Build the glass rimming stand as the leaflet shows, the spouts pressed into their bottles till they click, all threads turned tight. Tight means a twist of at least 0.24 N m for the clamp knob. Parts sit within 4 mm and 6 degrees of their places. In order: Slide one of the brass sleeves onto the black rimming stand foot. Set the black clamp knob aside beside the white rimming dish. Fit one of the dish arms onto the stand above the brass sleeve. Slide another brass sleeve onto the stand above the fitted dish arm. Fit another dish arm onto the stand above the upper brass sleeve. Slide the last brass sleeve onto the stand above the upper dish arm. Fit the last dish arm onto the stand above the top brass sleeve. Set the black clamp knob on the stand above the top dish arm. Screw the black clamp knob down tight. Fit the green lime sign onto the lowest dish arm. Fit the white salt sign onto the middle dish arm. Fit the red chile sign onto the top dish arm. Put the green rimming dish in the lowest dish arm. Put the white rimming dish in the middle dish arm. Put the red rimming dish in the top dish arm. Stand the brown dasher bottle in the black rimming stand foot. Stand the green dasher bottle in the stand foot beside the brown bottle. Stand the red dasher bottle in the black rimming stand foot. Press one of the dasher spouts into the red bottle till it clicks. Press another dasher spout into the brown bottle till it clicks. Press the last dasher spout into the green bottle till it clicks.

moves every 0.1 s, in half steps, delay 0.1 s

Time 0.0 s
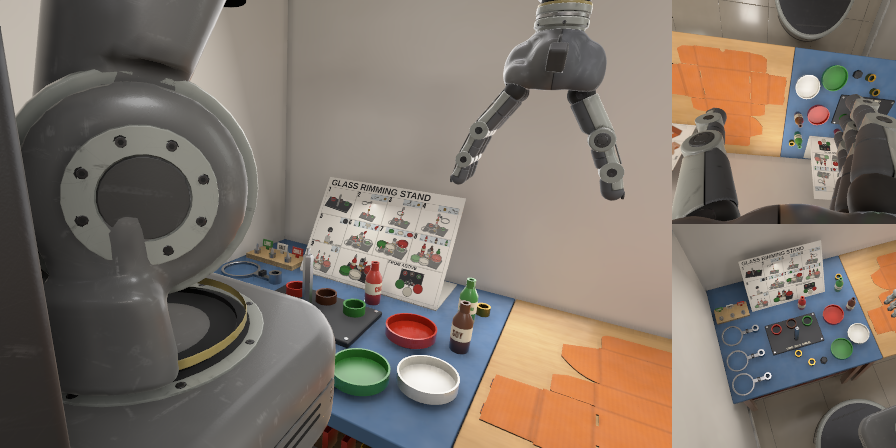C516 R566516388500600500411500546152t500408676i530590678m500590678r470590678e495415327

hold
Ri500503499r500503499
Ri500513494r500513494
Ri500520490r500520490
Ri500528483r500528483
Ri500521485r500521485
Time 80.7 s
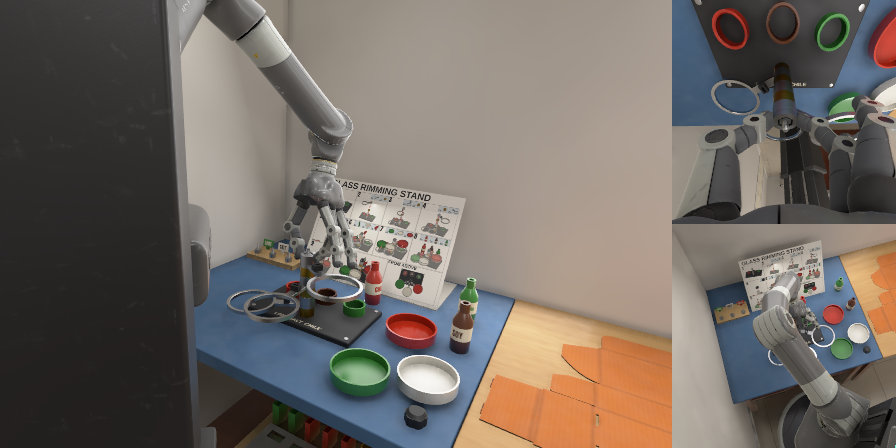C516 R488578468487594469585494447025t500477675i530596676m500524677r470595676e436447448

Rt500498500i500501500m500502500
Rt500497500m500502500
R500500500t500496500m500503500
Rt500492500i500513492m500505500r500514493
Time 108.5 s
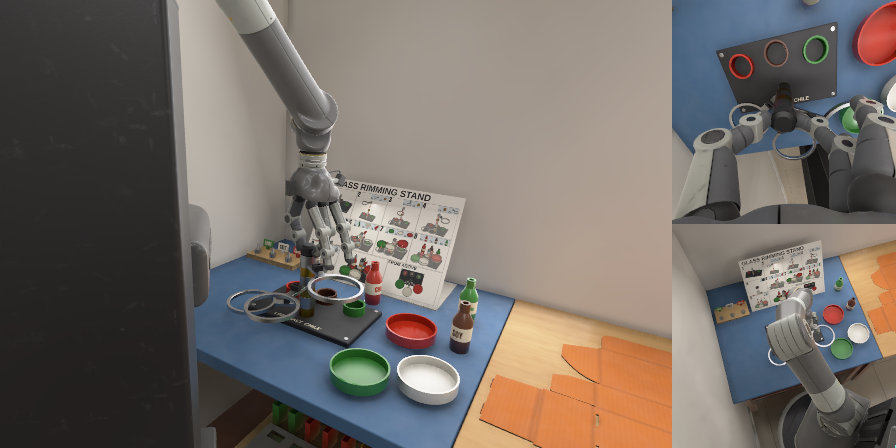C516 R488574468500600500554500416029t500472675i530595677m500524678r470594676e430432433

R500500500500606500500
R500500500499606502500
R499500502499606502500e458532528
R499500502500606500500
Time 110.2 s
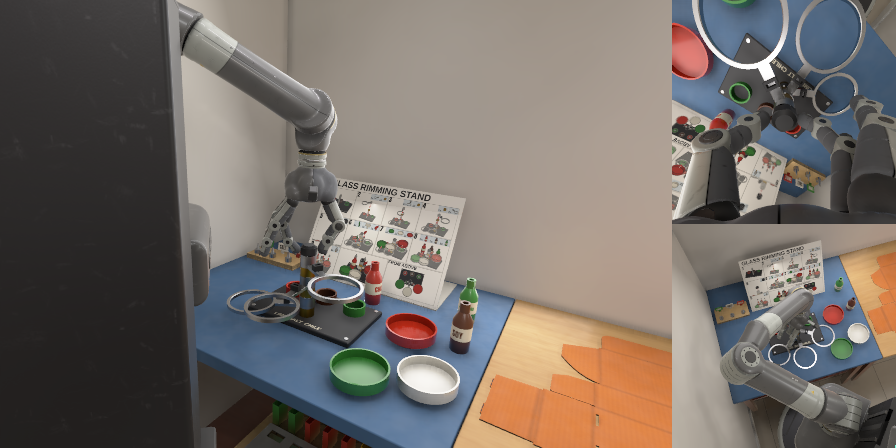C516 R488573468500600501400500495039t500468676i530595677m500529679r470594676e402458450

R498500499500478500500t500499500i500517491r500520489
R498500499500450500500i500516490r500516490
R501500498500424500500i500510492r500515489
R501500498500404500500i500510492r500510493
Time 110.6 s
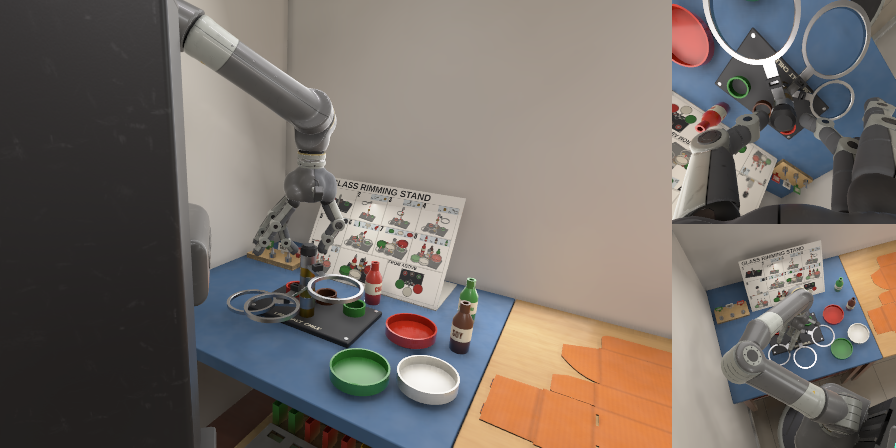C516 R488573468500600500405500469042t500467676i530613667m500532678r470614665e406452448

R503500499500394500500i500510492r500509494
R500498500500394500500
R500498500500396500500
R500500500501394498500i500501499r500501499
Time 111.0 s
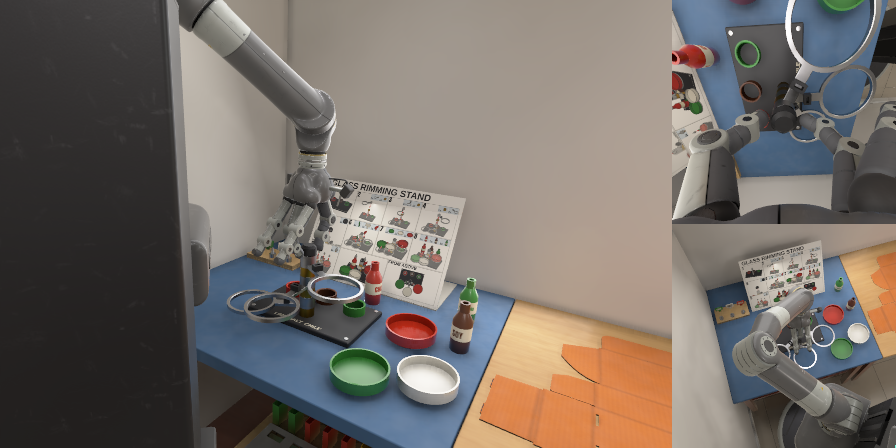C516 R488573468500600500457500410042t500467676i530624658m500532678r470623658e416442442

R500500500501394498500
R500498500500394500500
R500498500500394500500
R500500500500396500500i500502498
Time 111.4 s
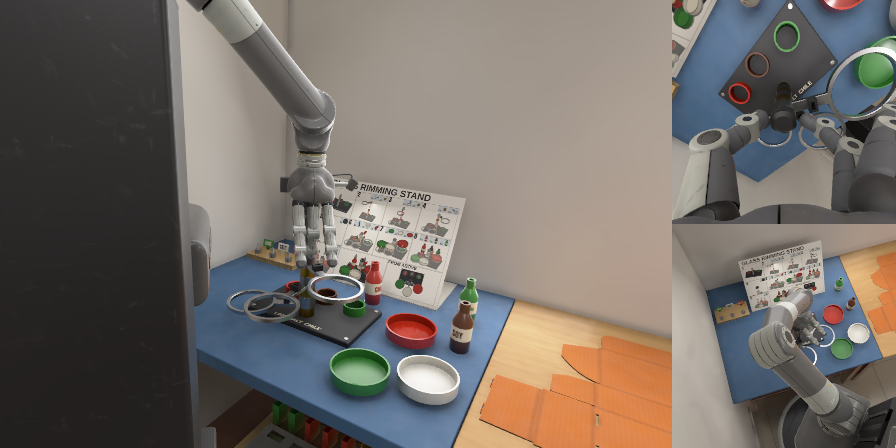C516 R488573468500600500539500408042t500467676i530623659m500532678r470623659e426434435

R500500500500394500500
R502498501500394500500
R502498501500396500500i500503497
R500500500500396500500
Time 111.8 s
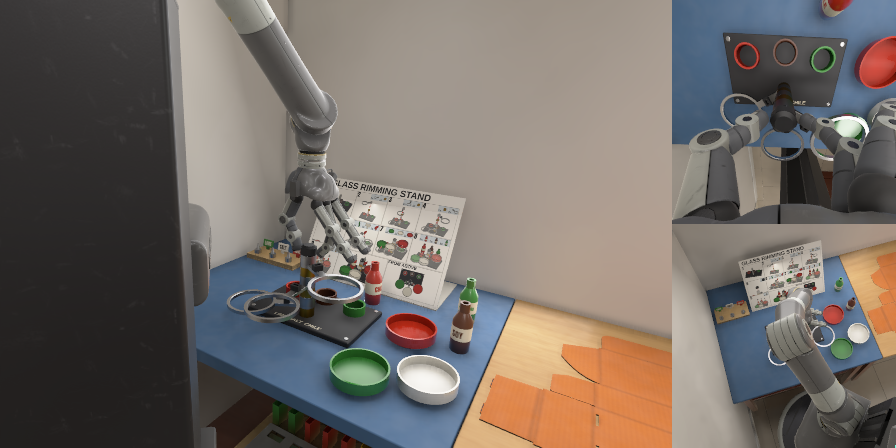C516 R488573468500600500594500466042t500467676i530623659m500532678r470623659e436429430

R498500499500394500500
R500498500500394500500
R500500500499396502500
R500500500500394500500
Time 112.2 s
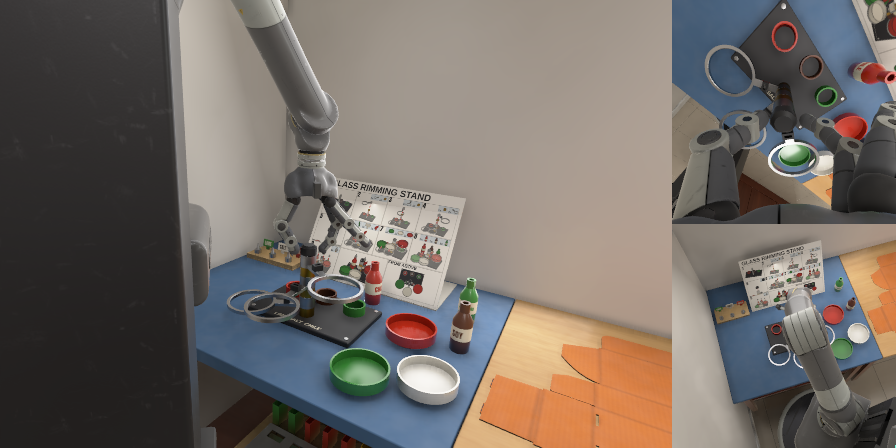C516 R488573468500600500588500547042t500467676i530622659m500532678r470623659e444427425

R500500500500394500500
R501500498500394500500
R500498500500396500500
R500498500500396500500
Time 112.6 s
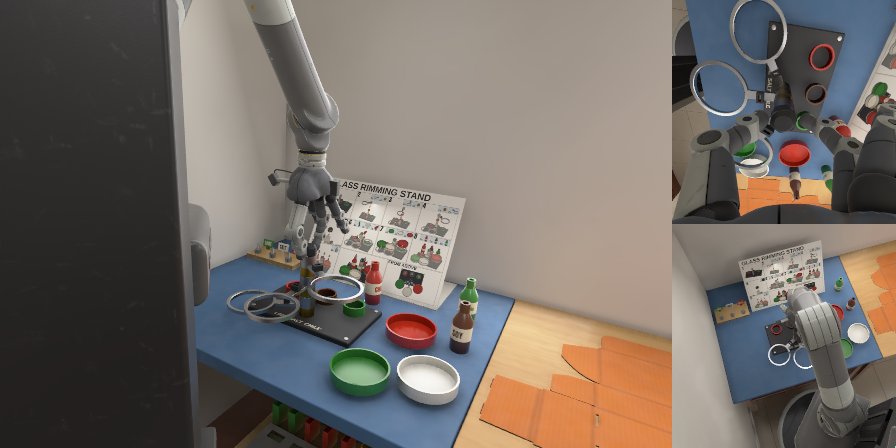C516 R488573468500600500524500597042t500467676i530622659m500532678r470623659e451425421

R500500500500394500500
R500502500500394500500
R500500500500396500500
R498500499500396500500
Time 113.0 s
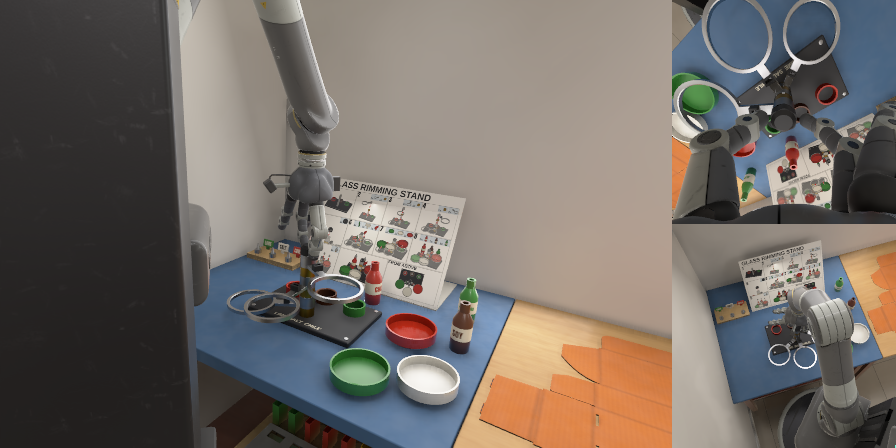C516 R488574468500600501445500583042t500467676i530622659m500532678r470623659e458425417

R498500499500394500500
R500500500500394500500
R500500500500396500500
R501500498500394500500
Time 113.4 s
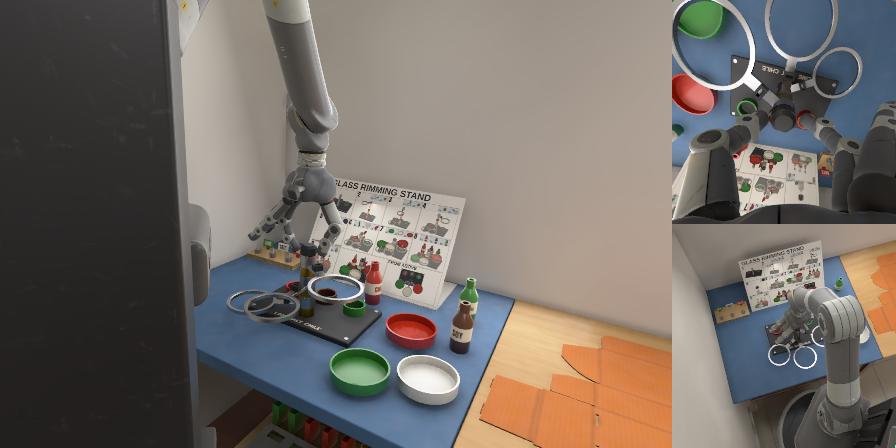C516 R488573468500600501401500516042t500467676i530622659m500532678r470623659e464425413

R501500498500394500500
R500500500500396500500
R500500500500410500500
R500500500500430500500t500502500i500502498m500498500
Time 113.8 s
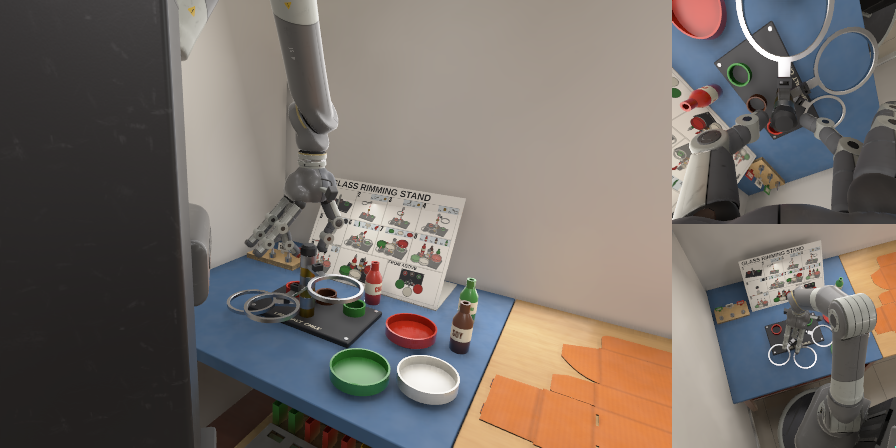C516 R488573468500600500421500439042t500467676i530622659m500532678r470623659e470426410

R500500500500458500500t500504500m500496500e518506490
R499502502500486500500t500504500m500496500
Rt500504500m500496500
Rt500504500m500496500
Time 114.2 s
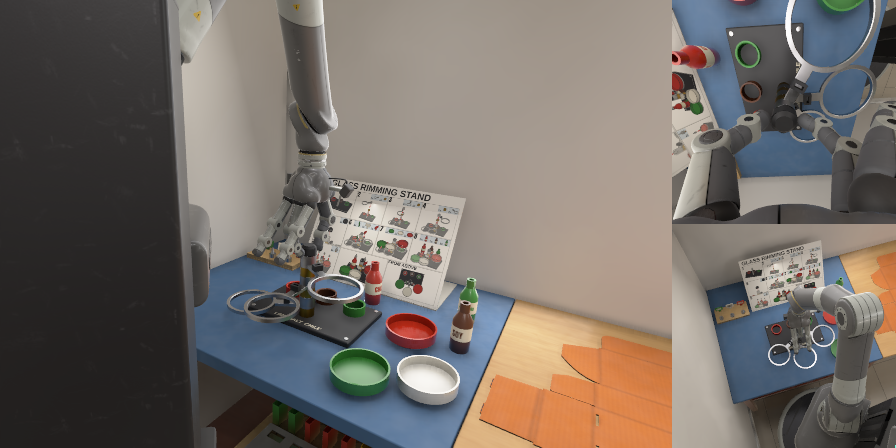C516 R488574468500600500440500420036t500470676i530621660m500529678r470623659e472427409

Rt500504500m500501500
Rm500495499r500501499
R500500500500502500500t500507498i500499500m500487496r500498502
R499500497500522500500t500512496i500495504m500479493r500494505
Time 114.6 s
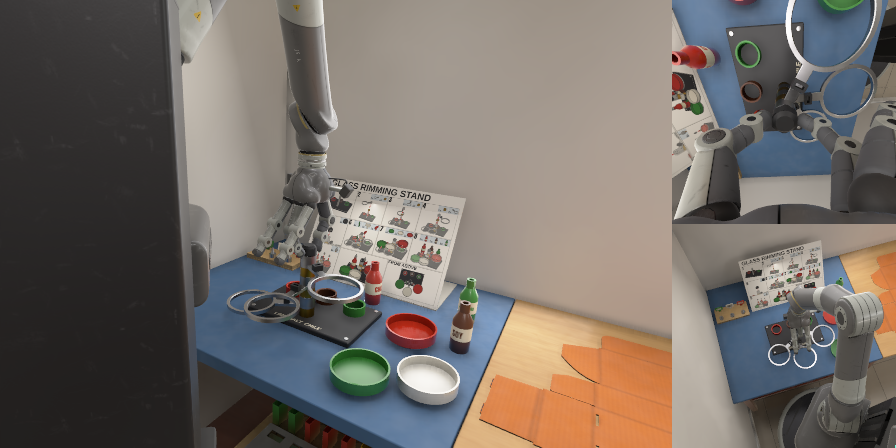C516 R488574468500600500439500421032t500472676i530620661m500527678r470622660e472427409

R498500499500550500500i500493506r500491507
R500500500500578500500t500514495i500494504m500479493r500491507
R500500500500600500500i500496503r500494504
R500500500500608500500i500496503r500497502
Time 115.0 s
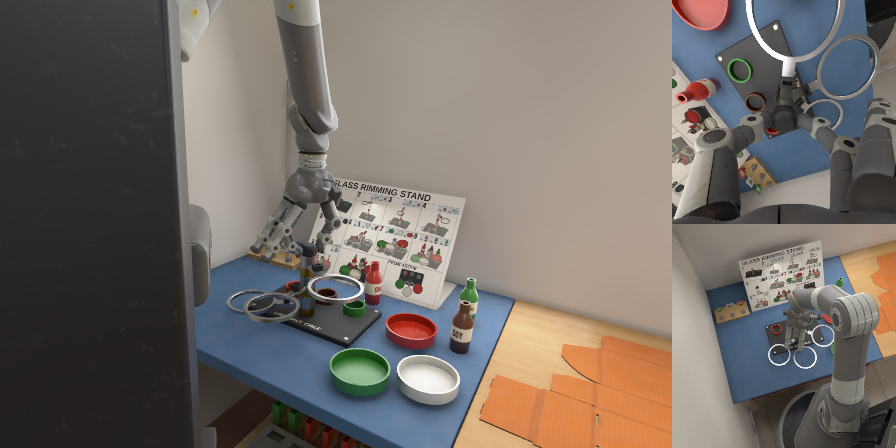C516 R488574468500600500406500466030t500473675i530611668m500526677r470610669e468426411

R500500500500608500500t500513496i500494504
R499500502500608500500i500497502r500501499
R499500502500608500500
R499500502500608500500i500499500
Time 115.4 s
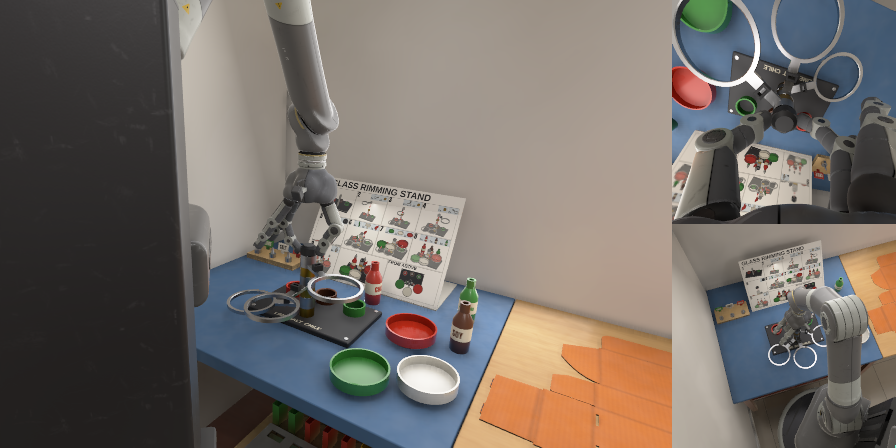C516 R488574468500600500412500548030t500473676i530607671m500526677r470604673e462425415

R499500502500610500500
R499500502500610500500i500498501
R501500503500608500500i500495503
R501500503500608500500
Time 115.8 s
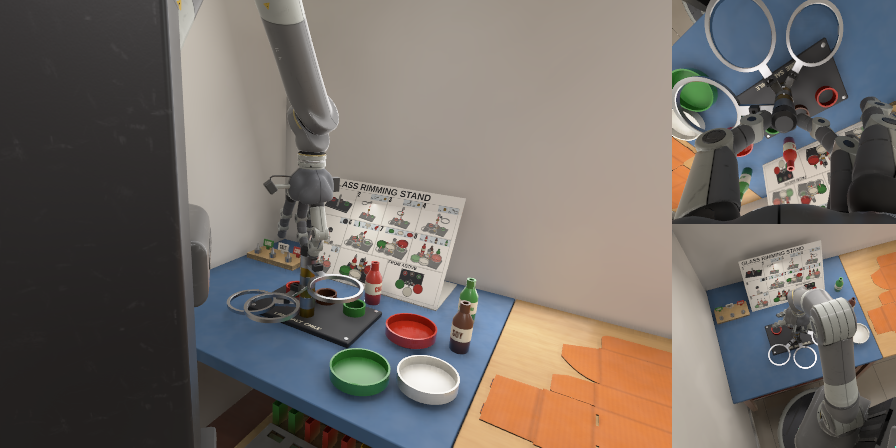C516 R488574468500600500479500598030t500472676i530605672m500526677r470603674e455425418

R501500503500608500500
R502500501500608500500
R502500501500608500500
R502500501500608500500
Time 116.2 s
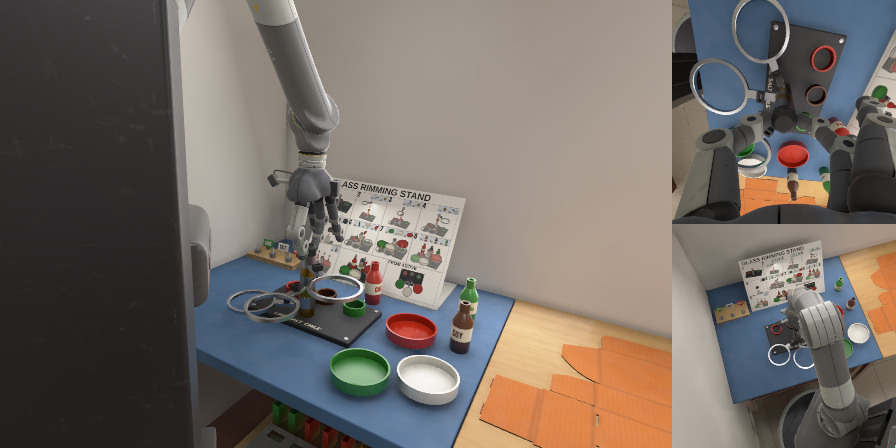C516 R488574468500600500559500580030t500472676i530601674m500526677r470603674e449426422

R502500501500608500500
R502500501500608500500
R502500501500608500500
R502500501500610500500
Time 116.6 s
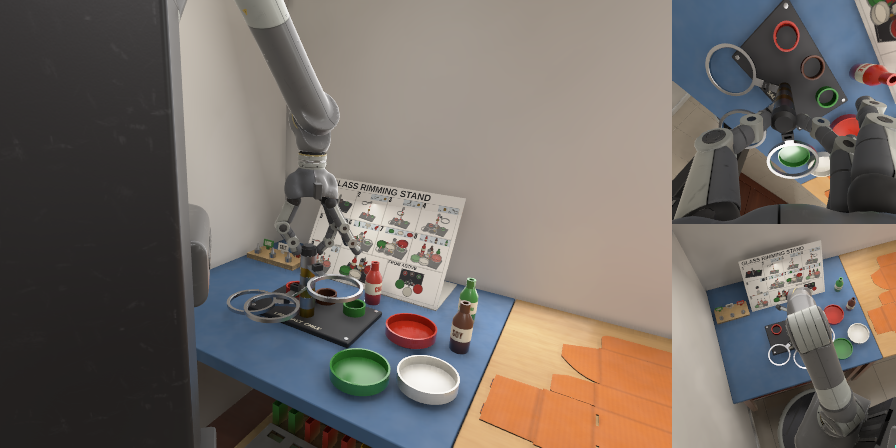C516 R488574468499600500600500509030t500472676i530601674m500525677r470603674e442428427

R500500500500610500500
R500500500500608500500
R500500500500608500500
R500500500498608499500
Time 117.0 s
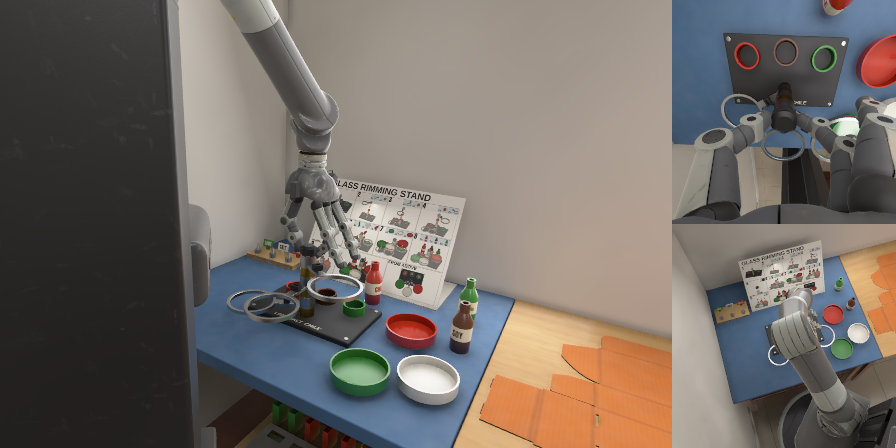C516 R488574468500600501572501430030t500472676i530601674m500526677r470603674e433431432

R500500500498608499500
R500500500500608500500e460524525
R501500498500608500500
R500500500500592500500
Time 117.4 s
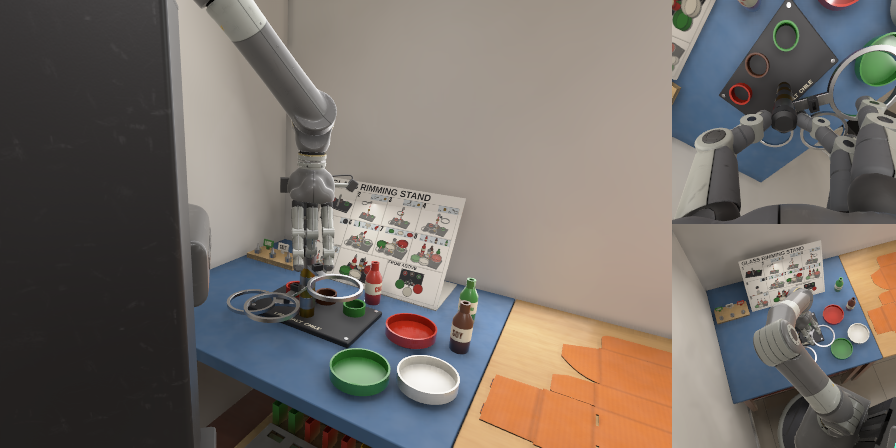C516 R488574468500600500495500400030t500472676i530601674m500526678r470603674e423436438

R500500500500572500500t500512496m500483495
R500500500500544500500t500505498m500493498r500502499
R500498500500516500500t500499500m500501500r500501500
Rt500498500m500501500
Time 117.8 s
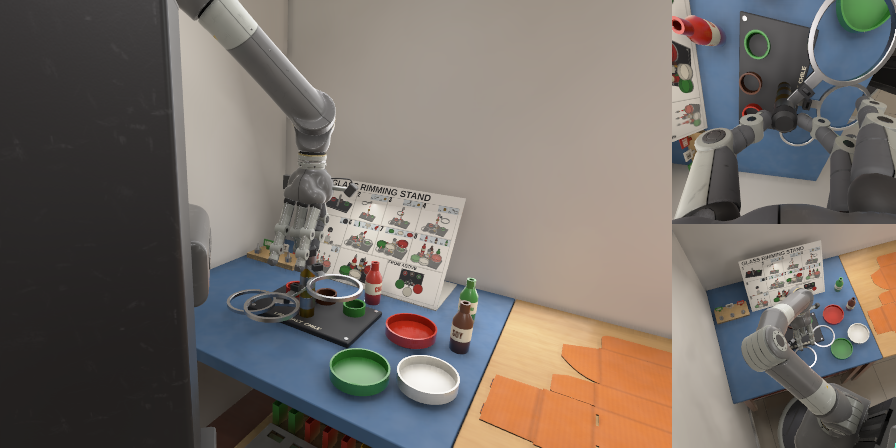C516 R488574468500600500460500408032t500472676i530601674m500527678r470603673e418440441

Rt500497500m500502500
Rt500496500m500503500r500499501
Rt500496500i500503498r500502499
R500500500500498500500i500508495r500507496
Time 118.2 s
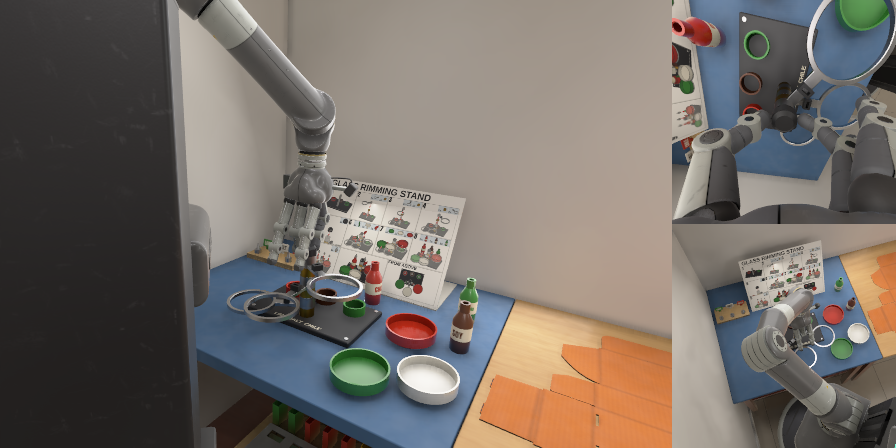C516 R488574468500600501460500408039t500468676i530601674m500530678r470603673e418440440

R500500500500476500500i500514491r500511493
R501500498500450500500i500514490r500515489
R501500498500424500500i500513490r500512491
R500500500500402500500i500510492
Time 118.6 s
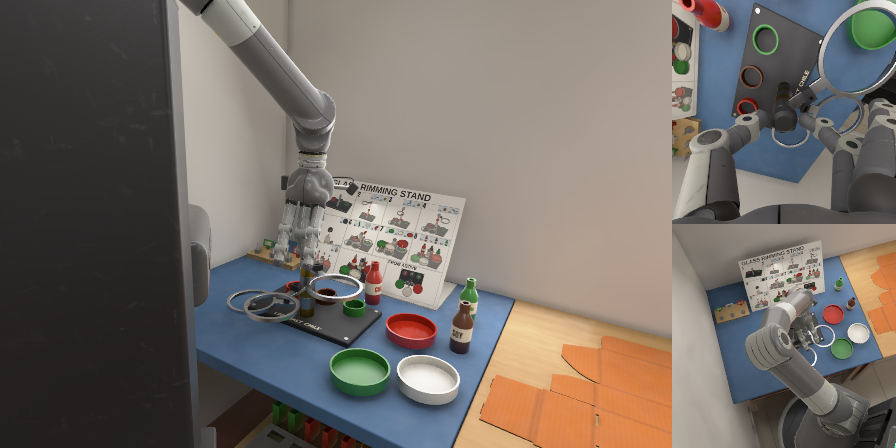C516 R488574467500600500496500400042t500466676i530617663m500531678r470618663e423437438

R500498500500394500500i500507494r500506495
R500498500500392500500i500504496m500501500r500505495
R500500500500392500500
R500500500500394500500i500502499r500503497
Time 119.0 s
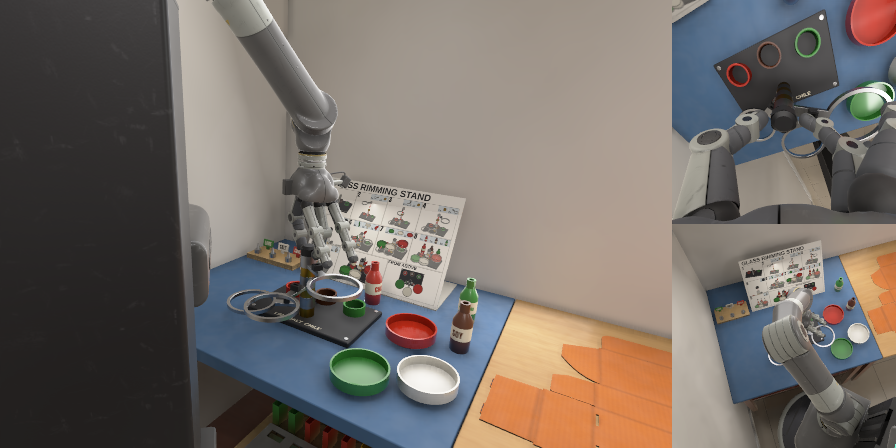C516 R488574468500600500572500430042t500466676i530623658m500531678r470621660e433431432

R502500501500394500500r500505496
R502498501500394500500
R500498500502394501500
R500500500502392501500r500501499
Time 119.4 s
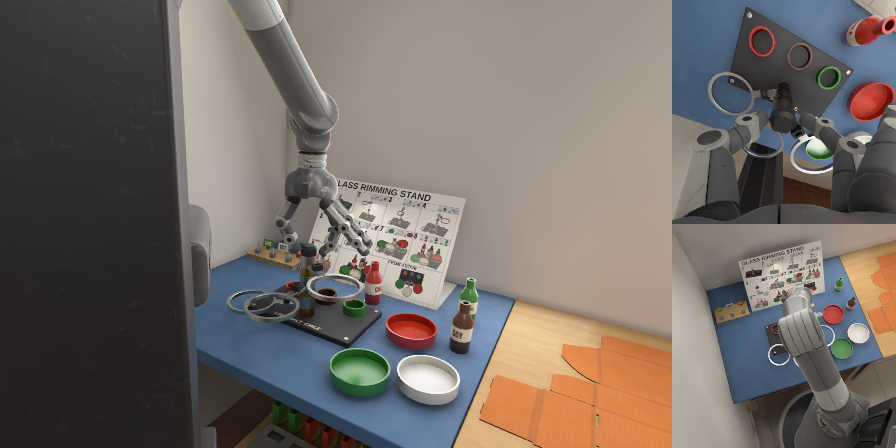C516 R488574468500600500600500507042t500466676i530625657m500532678r470625657e441428427

R499500497500392500500
R500498500500394500500
R500500500500394500500
R500500500500394500500
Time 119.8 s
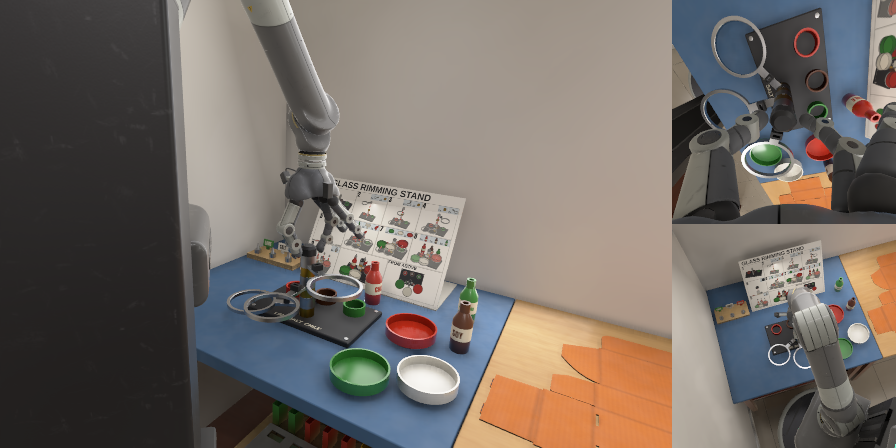C516 R488574468500600500561500579042t500466676i530625657m500532678r470625657e449426422

R500500500500408500500
R500500500500428500500t500503500m500497500
R500500500500458500500t500505500m500495500
R500502500t500505500m500495500
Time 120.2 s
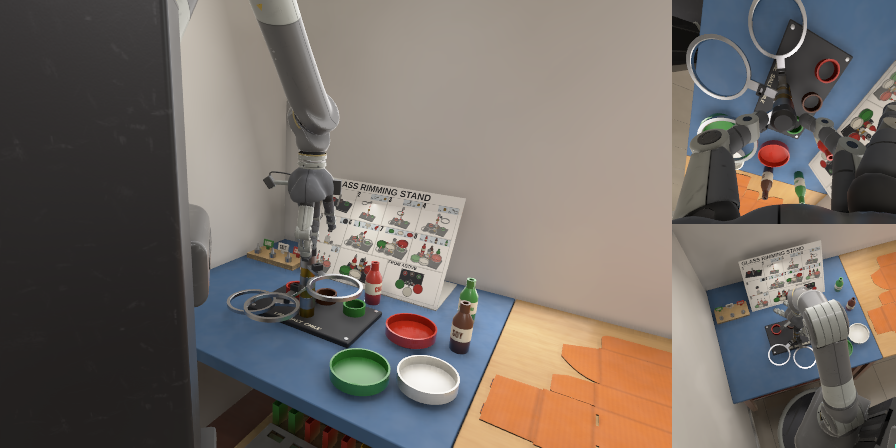C516 R488574468500600501509499600038t500468676i530625657m500530678r470625657e453425419

Rt500505500m500495500
Rt500500499m500495500
Rt500499500m500495500
R500500500500500500500t500509498i500498502m500488496r500498502
R500500500500502500500t500520494i500495504m500473489r500494505
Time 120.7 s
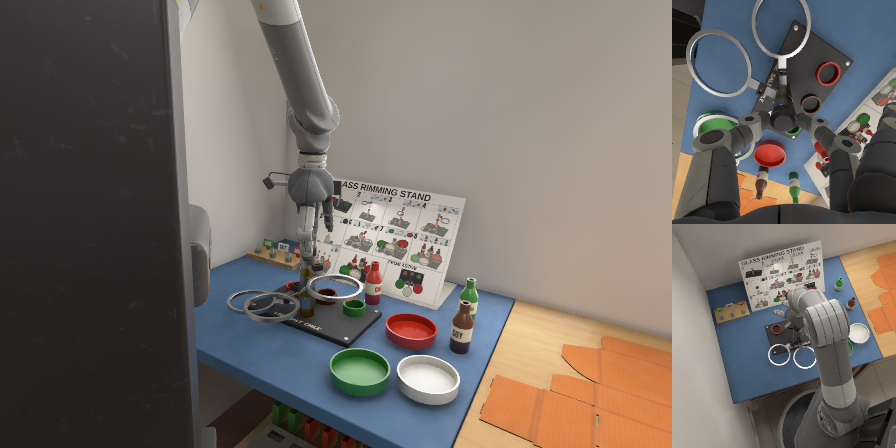C516 R488574468500600501509499600031t500470676i530625657m500525678r470625657e454425420

R500500500500524500500t500530488i500493506m500461479r500493506
R500500500500552500500i500493506m500460479r500493506
R500500500500578500500t500529488i500492506m500459479r500492506
R500498500500598500500i500492506r500492506
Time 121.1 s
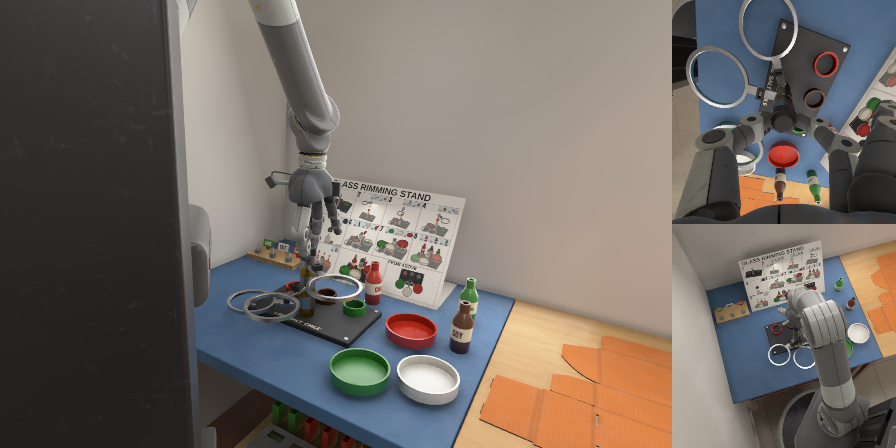C516 R488574468500600500545500589028t500473675i530616664m500524677r470616664e451426421

R500498500500608500500i500492506r500492506
R499500502500610500500i500492505r500492505
R499500502500610500500
R501498503500610500500
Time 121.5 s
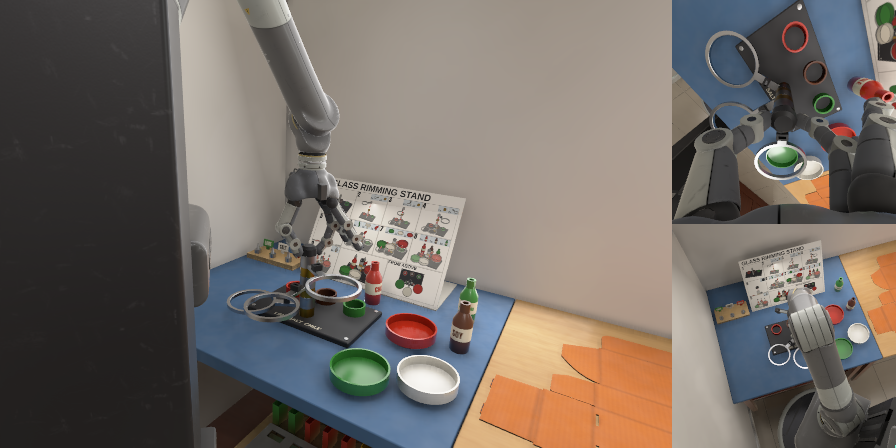C516 R488574467500600500597500525028t500473675i530606671m500524677r470606671e443427426

R501500503500610500500i500496502r500496502
R502500501500610500500i500495503r500495503
R502498501500600500500
R501500503500586500500i500496502r500496502
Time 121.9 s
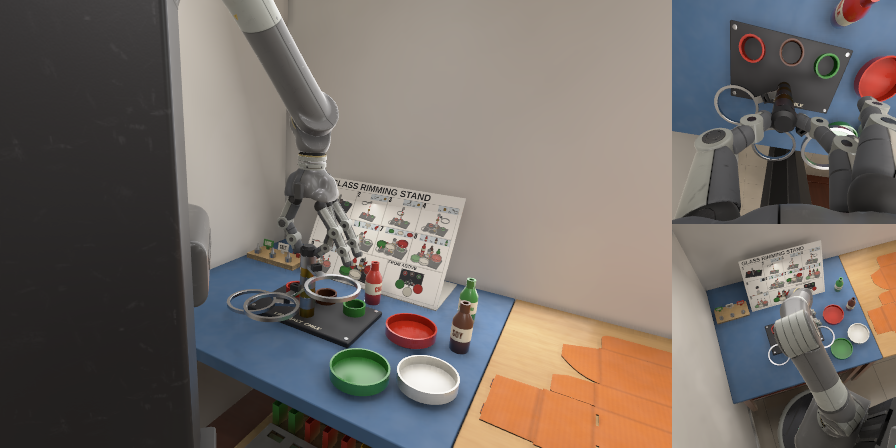C516 R488574467500600500584500446028t500473675i530601674m500524678r470601674e435430431

R502500501500574500500
R502500501500564500500
R502500501500554500500i500498501r500498501
R500498500500544500500
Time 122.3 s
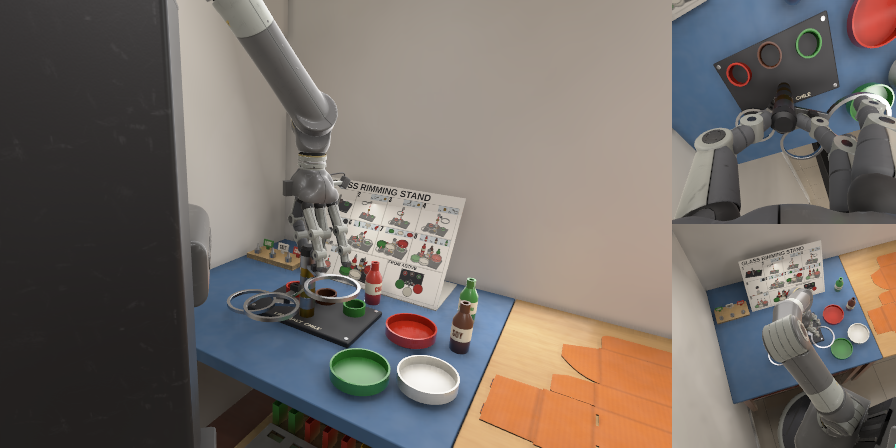C516 R488574468500600500549500413028t500473675i530599675m500524678r470599675e430433434

R500500500500526500500
R502500501500512500500
hold
hold
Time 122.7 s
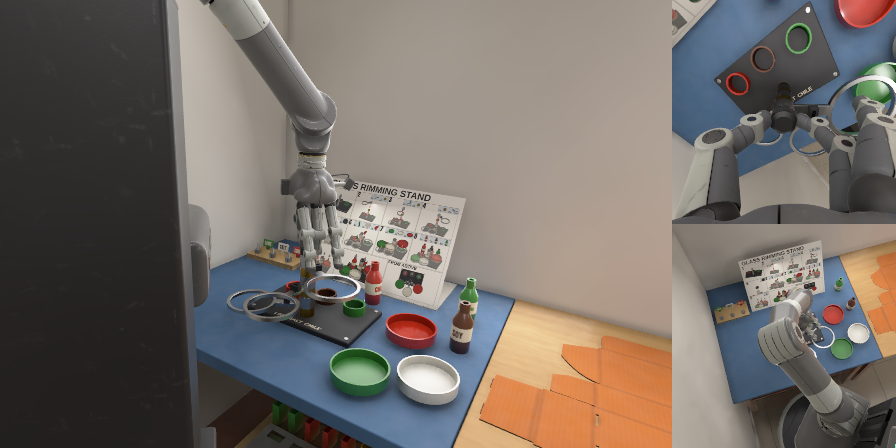C516 R488574467500600500539500408028t500473675i530597676m500524678r470597676e428434435

hold
R502498501500512500500
R502500501500526500500
R500500500500538500500
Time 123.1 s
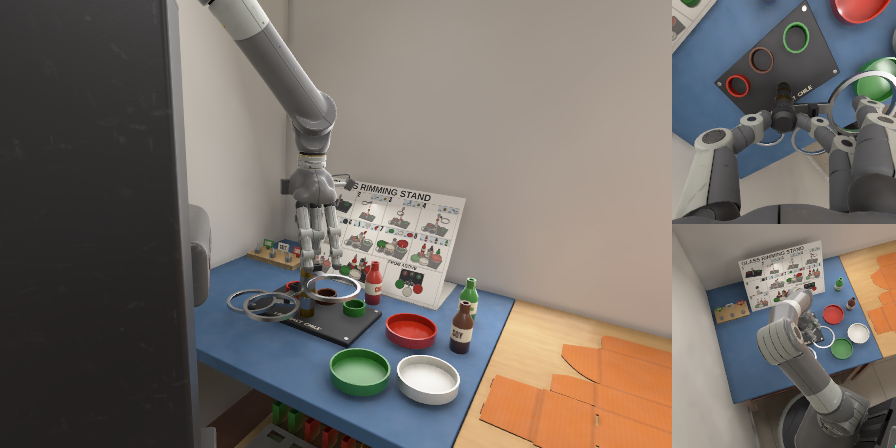C516 R488574468500600500530500405028t500473675i530597676m500524678r470597676e427434436

R500500500502546501500
R502500501502550501500
R500500500500552500500
R493500500499552502500e481512512
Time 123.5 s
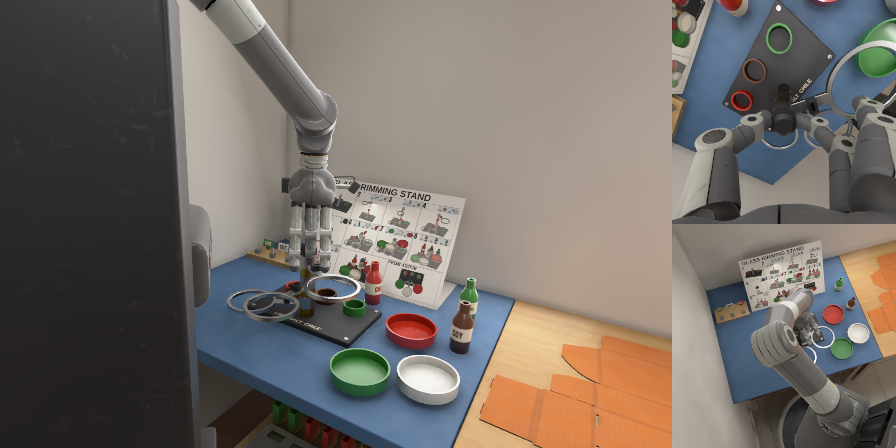C516 R489574467500600500495500400027t500474675i530597676m500524678r470597676e423437438

R493500500499548502500
R493500500500542500500
R495500501500534500500
R497500501502520501500
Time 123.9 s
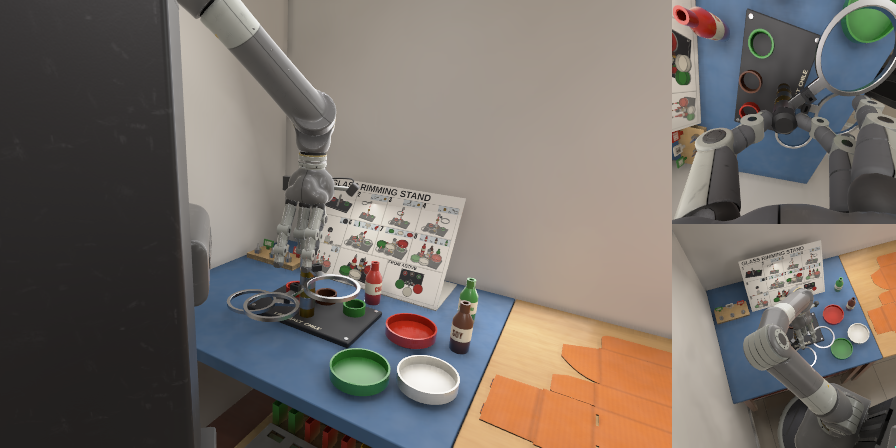C516 R488574468500600500465500406028t500473675i530597676m500525678r470597676e419440441

hold
R497500501
hold
R497500501500500500500
R497500501500486500500
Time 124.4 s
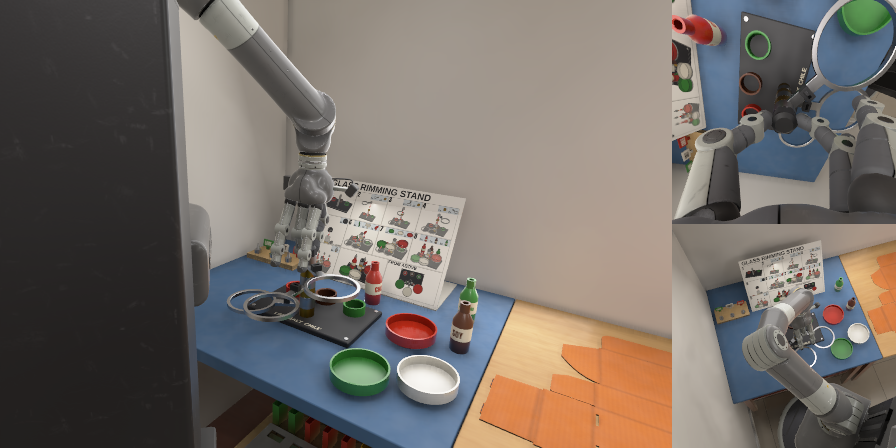C516 R488574467500600500463500407028t500473675i530597676m500525678r470597676e419440441

R497500501500470500500
R497500501500462500500
R498500499500462500500
R498500499502476501500
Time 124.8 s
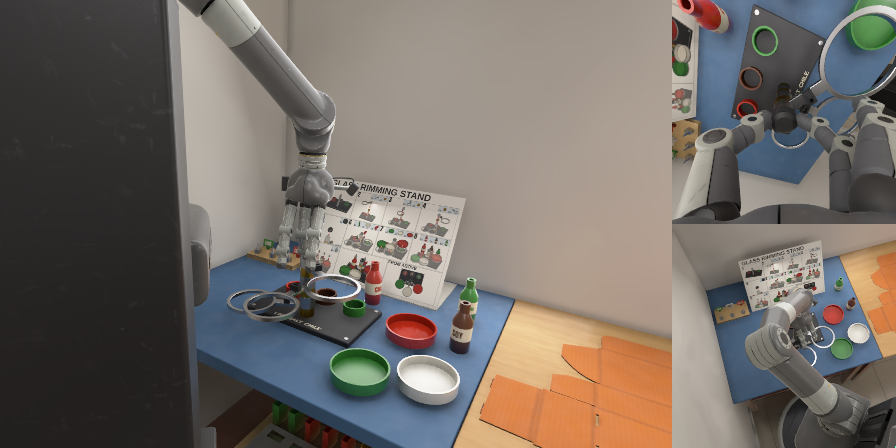C516 R488574468500600500485500401028t500473675i530597676m500524678r470597676e422437439

R500500500
R500500500500496500500
hold
R500500500500496500500
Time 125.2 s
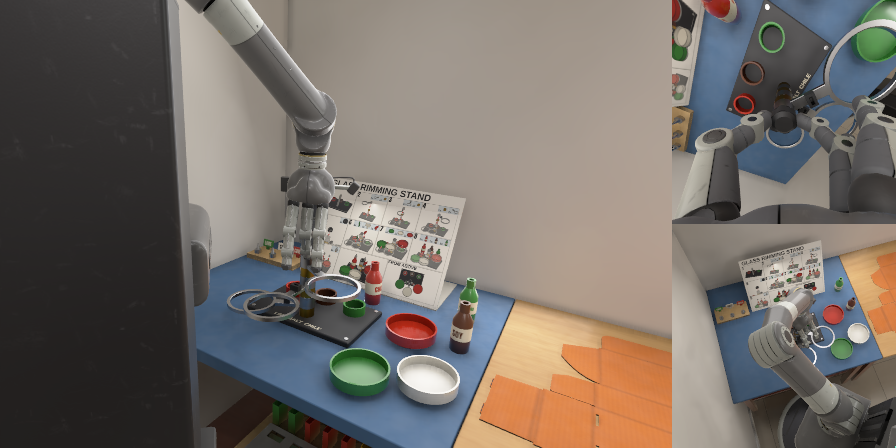C516 R488574468500600500491500400028t500473675i530597676m500524678r470597676e422437438

R500500500500488500500
R500500500500480500500
R500500500500484500500
hold
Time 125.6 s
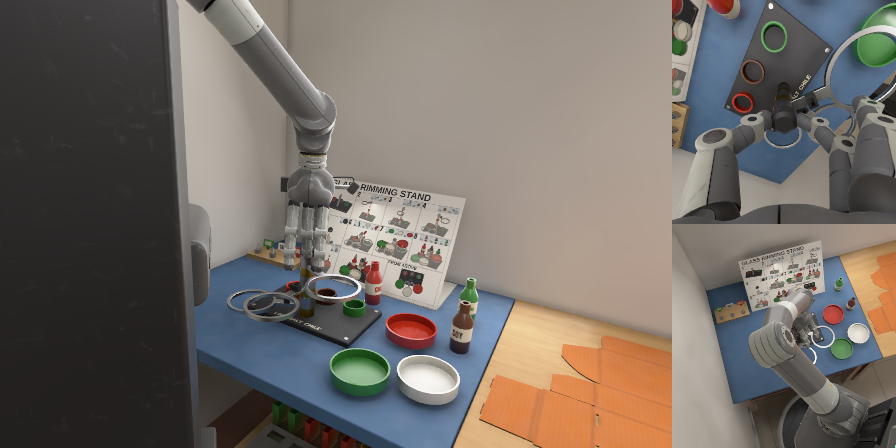C516 R488574468500600500499500400028t500473675i530597676m500525678r470597676e423436438

hold
hold
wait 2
R500500500501486498500
R500500500501478498500
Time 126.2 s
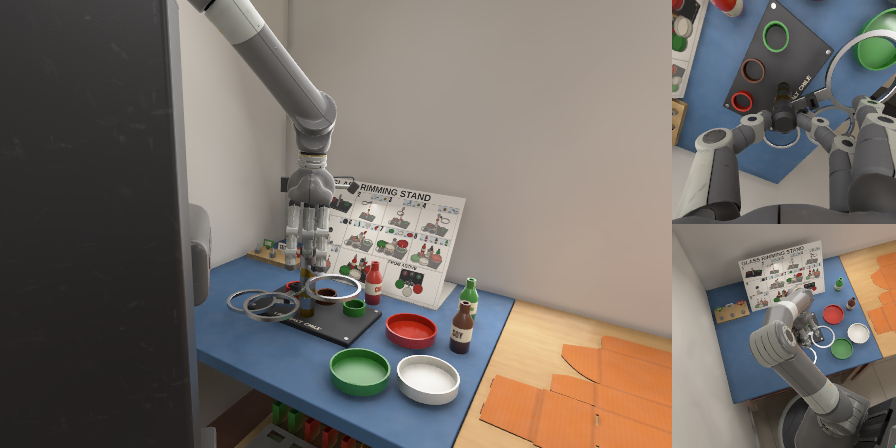C516 R488574468500600500500500400028t500473675i530597676m500525678r470597676e424436438

R500500500502482501500
hold
hold
hold
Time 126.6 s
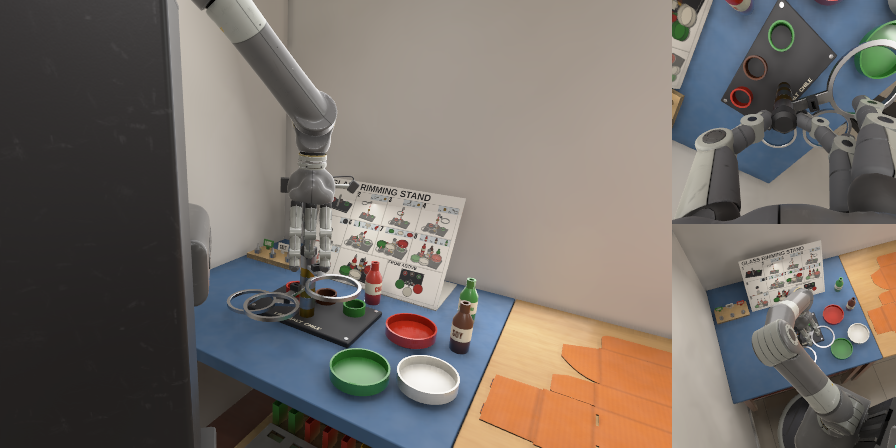C516 R488574468500600500508500400028t500473675i530597676m500525678r470597676e425435437

hold
hold
R500500500500486500500
R500500500500478500500
R500500500501484498500
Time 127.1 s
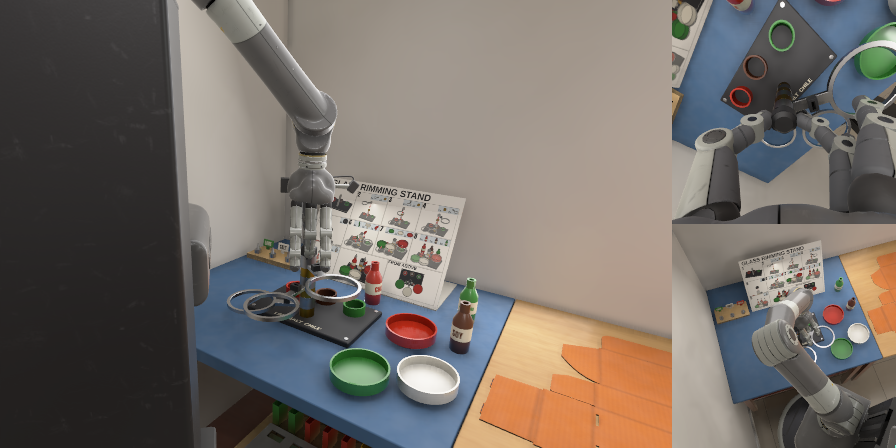C516 R488574468499600500513500401028t500473675i530597676m500525678r470597676e426435437

R500500500501492498500
hold
hold
hold
hold
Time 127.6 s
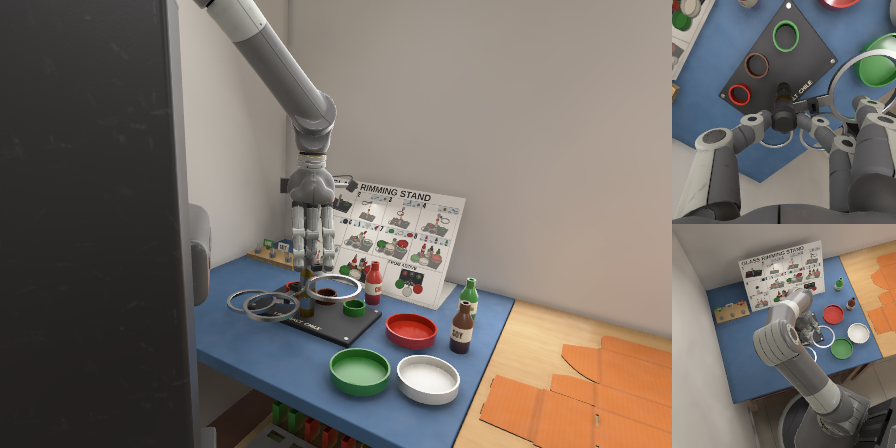C516 R488574468500600500516500401028t500473675i530597676m500525678r470597676e425435437

hold
R500500500500486500500
R500500500500478500500
R500500500502482501500
hold
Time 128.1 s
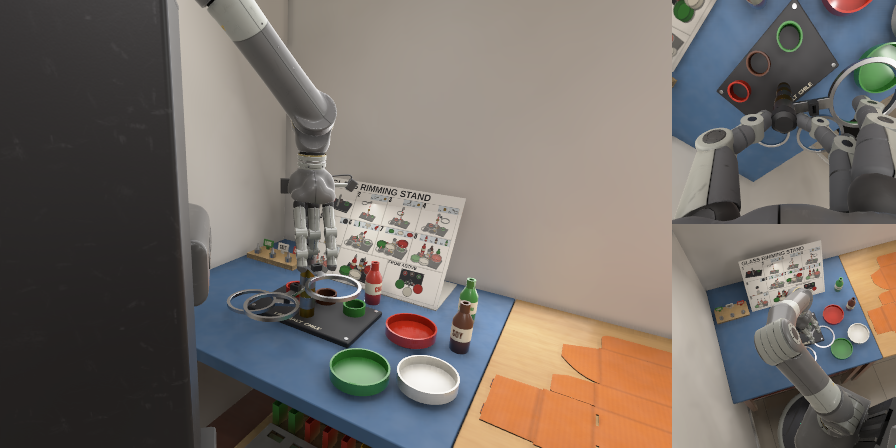C516 R488574468500600500525500403028t500473675i530597676m500525678r470597676e427434436

R500500500500496500500
hold
hold
R500500500500488500500
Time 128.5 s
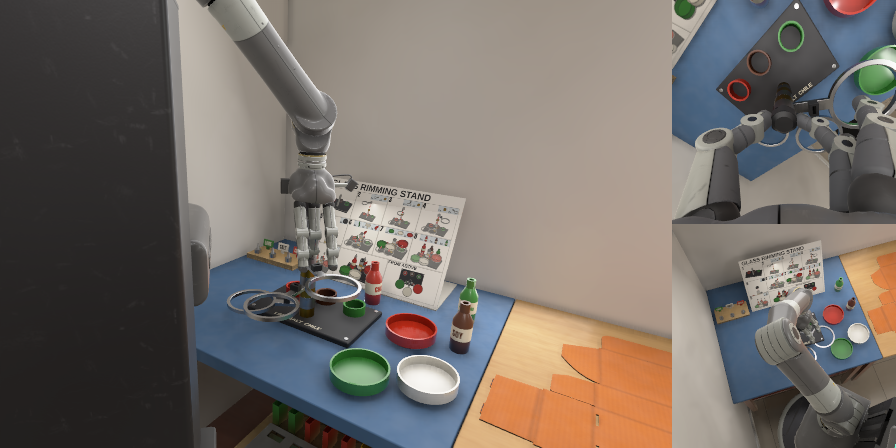C516 R488574468500600500526500403028t500473675i530597676m500525678r470597676e427434436

R500500500500478500500
hold
hold
hold
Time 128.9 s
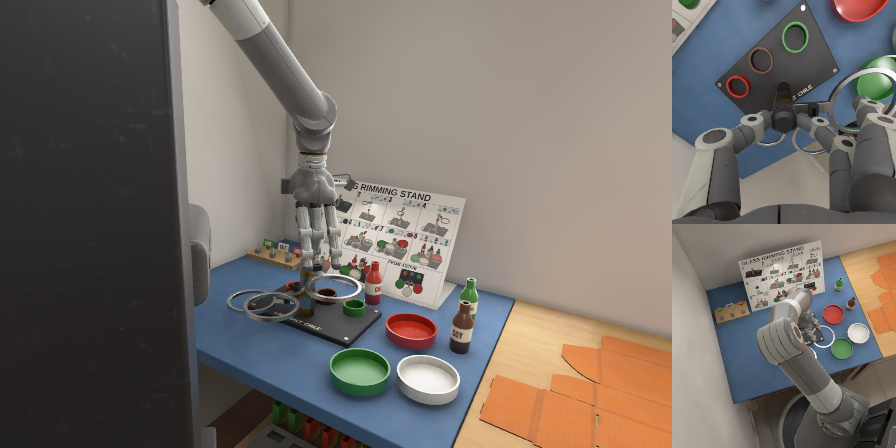C516 R488574468500600500533500406029t500473675i530597676m500525678r470597676e428434435

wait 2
Rt500514495m500477491
R500498500t500501500m500499500
Rt500499500m500501500
R500498500502496501500t500498500m500502500
Rt500497500m500503500
Rt500494500i500508496m500505500r500508496
